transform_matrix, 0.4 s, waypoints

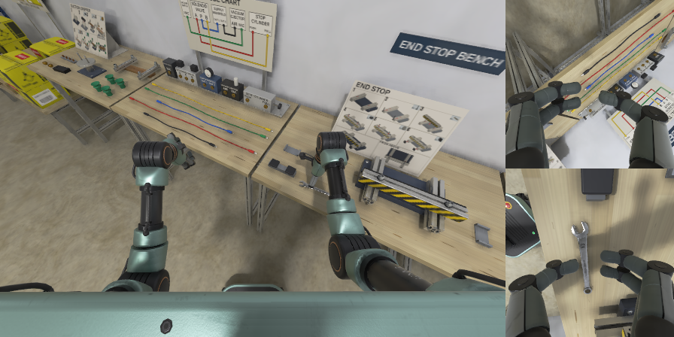R 550 -253 905, 8 -5 -100, 88 -46 9, 27, tips 0 -23 130, 12 22 131, -12 21 131. L 592 249 1038, 70 2 -72, 61 50 61, 23, tips 0 21 130, 12 -19 131, -12 -19 130. Base. Head 0 54. Camera 125 -1 1572, 58 0 -81, 0 -100 0
right matrix: 0.467 0.881 0.078 0.550 0.884 -0.465 -0.050 -0.253 -0.008 0.092 -0.996 0.905; gripper: 0.027; thumb: 0.000 -0.023 0.130; index: 0.012 0.022 0.131; middle: -0.012 0.021 0.131
left matrix: -0.372 0.614 0.696 0.592 0.866 0.500 0.022 0.249 -0.335 0.611 -0.718 1.038; gripper: 0.023; thumb: 0.000 0.021 0.130; index: 0.012 -0.019 0.131; middle: -0.012 -0.019 0.130
base: 0.000 0.000 0.000
head: -0.001 0.948

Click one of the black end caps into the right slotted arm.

right matrix: 0.503 0.863 -0.046 0.614 0.858 -0.505 -0.093 -0.174 -0.104 0.007 -0.995 0.943; gripper: 0.028; middle: -0.012 0.022 0.131
left matrix: -0.372 0.615 0.696 0.593 0.866 0.500 0.021 0.250 -0.335 0.610 -0.718 1.037
head: -0.003 0.947
